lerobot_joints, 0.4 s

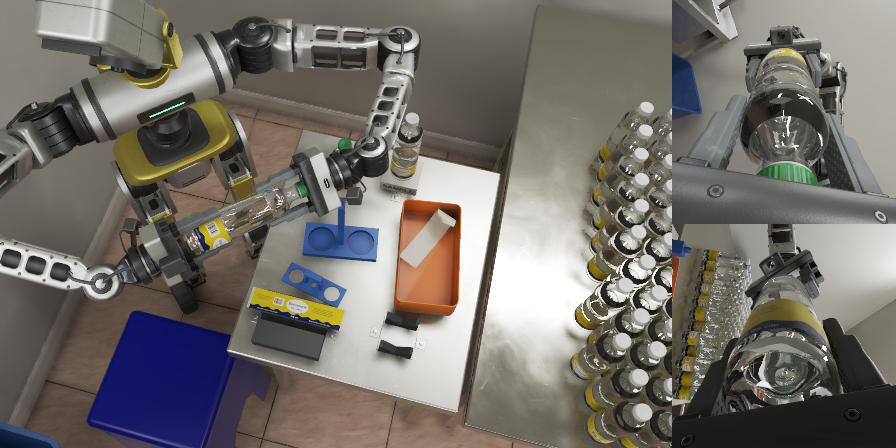R joints 126 47 -129 109 41 42 132, 422 -18 377, 0 100 1, -37 -1 93, 60. L joints 90 62 -81 107 -7 46 -27, 421 79 378, -1 -100 -1, -64 0 77, 58. Torso joints 480. Base. Camera 932 -62 1393, -38 20 -90, 47 88 0
{"right_j1.pos": 126.5, "right_j2.pos": 46.9, "right_j3.pos": -128.7, "right_j4.pos": 109.0, "right_j5.pos": 40.6, "right_j6.pos": 42.3, "right_j7.pos": 132.3, "right_grip.pos": 55, "left_j1.pos": 89.8, "left_j2.pos": 61.8, "left_j3.pos": -80.6, "left_j4.pos": 107.0, "left_j5.pos": -7.1, "left_j6.pos": 45.9, "left_j7.pos": -26.7, "left_grip.pos": 53, "t1.pos": 479.6, "forward.pos": 0.0, "left.pos": 0.0, "turn_left.pos": 0.0}

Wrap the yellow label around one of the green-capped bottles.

{"right_j1.pos": 126.7, "right_j2.pos": 47.1, "right_j3.pos": -128.7, "right_j4.pos": 109.1, "right_j5.pos": 40.5, "right_j6.pos": 42.2, "right_j7.pos": 132.4, "right_grip.pos": 73, "left_j1.pos": 89.5, "left_j2.pos": 61.8, "left_j3.pos": -80.4, "left_j4.pos": 107.0, "left_j5.pos": -6.7, "left_j6.pos": 45.9, "left_j7.pos": -27.1, "left_grip.pos": 44, "t1.pos": 479.8, "forward.pos": 0.0, "left.pos": 0.0, "turn_left.pos": 0.0}
